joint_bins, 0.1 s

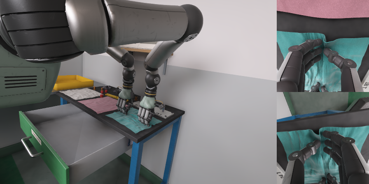R joints 106 21 -127 91 -59 15 -18, 559 -146 809, -2 0 -100, -100 6 2, 8, tips 0 -14 145, 23 9 147, 0 11 147, -23 7 147. L joints 105 3 -128 80 -56 22 -15, 569 26 808, -1 1 -100, 100 -6 -1, 2, tips 0 11 144, 23 -11 146, 0 -9 146, -23 -10 146. Torso joints 666. Base. Camera -30 -536 1153, 76 60 -25, 64 -76 11

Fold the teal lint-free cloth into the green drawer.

128 128 128 128 128 128 128 14 128 128 128 128 127 127 128 128 128 128 127 127 128 128 128 128 128 128 128 14 128 128 128 128 128 128 128 128 128 128 128 128 128 128 128 128
